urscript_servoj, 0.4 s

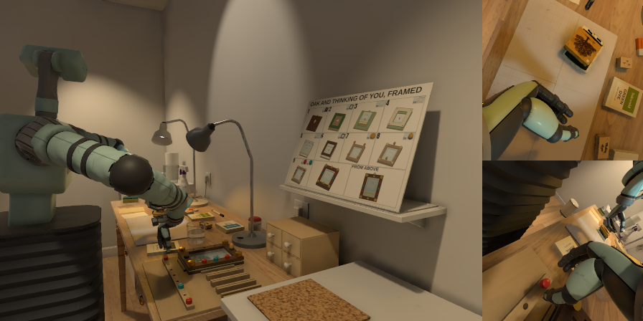R joints 57 62 -78 108 115 -50 -46, 373 -151 61, 0 0 -100, -17 99 0, 42, tips 13 12 105, 18 67 106, 4 67 105. L joints 62 67 -87 129 54 -88 -86, 447 241 113, 90 -15 -42, 33 -41 85, 13, tips 10 -16 105, 17 -43 105, 3 -42 105. Torso joints 269. Base. Camera 198 -1168 445, 41 91 -9, 91 -41 -1
servoj([1.0023, 1.0894, -1.3638, 1.8778, 2.0059, -0.8670, -0.7946]) # right
rq_move(121) # right
set_thumb([0.013, 0.012, 0.105]) # right
set_index([0.018, 0.067, 0.106]) # right
set_middle([0.004, 0.067, 0.105]) # right
servoj([1.0780, 1.1738, -1.5164, 2.2429, 0.9436, -1.5399, -1.4995]) # left
rq_move(212) # left
set_thumb([0.010, -0.016, 0.105]) # left
set_index([0.017, -0.043, 0.105]) # left
set_middle([0.003, -0.042, 0.105]) # left
set_torso([0.269])
set_base([0.000, 0.000, 0.0000])

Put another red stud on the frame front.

servoj([0.9559, 1.0446, -1.3676, 1.8167, 1.9803, -0.8455, -0.8419]) # right
rq_move(175) # right
set_thumb([0.013, 0.021, 0.105]) # right
set_index([0.018, 0.057, 0.106]) # right
set_middle([0.004, 0.058, 0.105]) # right
rq_move(213) # left
set_index([0.017, -0.042, 0.105]) # left
set_middle([0.003, -0.041, 0.105]) # left
